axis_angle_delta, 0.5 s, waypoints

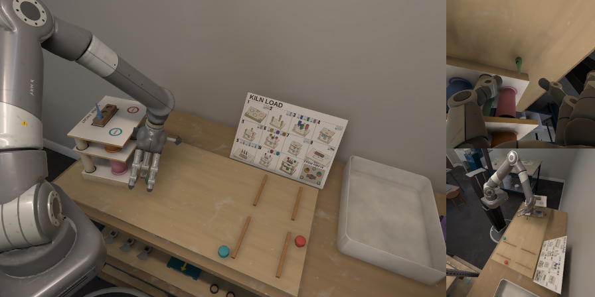R 460 192 941, -22 14 -97, -72 -70 6, 75, tips 0 -50 176, 30 125 156, 0 48 178, -30 125 157. Base. Camera 56 -460 1711, 59 44 -67, 66 -75 8

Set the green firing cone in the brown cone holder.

position: 0.0 0.1 -7.5; rotation: -0.62 0.71 0.34 0.1; gripper: 3.2; thumb: 0.0 2.2 0.0; index: 0.0 0.0 0.0; middle: 0.0 -2.4 0.0; ring: 0.0 0.1 -0.1
base: 0.0 0.0 0.0
